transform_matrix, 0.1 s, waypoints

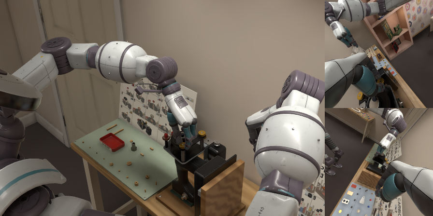R 675 -411 1179, -2 -17 -99, 11 98 -17, 0, tips 21 49 152, 25 66 155, 9 55 85. L 629 -131 1087, -1 -7 -100, 7 99 -7, 6, tips 24 -40 153, 24 -77 155, 9 -56 79. Base. Camera -111 -908 1948, 53 63 -56, 75 -67 -4
right matrix: -0.993 0.113 -0.022 0.675 0.115 0.980 -0.165 -0.411 0.003 -0.166 -0.986 1.179; gripper: 0.000; thumb: 0.021 0.049 0.152; index: 0.025 0.066 0.155; middle: 0.009 0.055 0.085
left matrix: -0.998 0.068 -0.007 0.629 0.068 0.995 -0.074 -0.131 0.002 -0.075 -0.997 1.087; gripper: 0.006; thumb: 0.024 -0.040 0.153; index: 0.024 -0.077 0.155; middle: 0.009 -0.056 0.079
base: 0.000 0.000 0.000

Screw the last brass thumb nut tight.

right matrix: -0.993 0.113 -0.022 0.676 0.115 0.980 -0.165 -0.411 0.003 -0.166 -0.986 1.179; thumb: 0.021 0.051 0.152; index: 0.026 0.063 0.154; middle: 0.009 0.054 0.086
left matrix: -0.997 0.074 -0.007 0.629 0.074 0.994 -0.075 -0.132 0.001 -0.075 -0.997 1.088; gripper: 0.000; thumb: 0.023 -0.043 0.152; index: 0.023 -0.074 0.154; middle: 0.009 -0.055 0.080
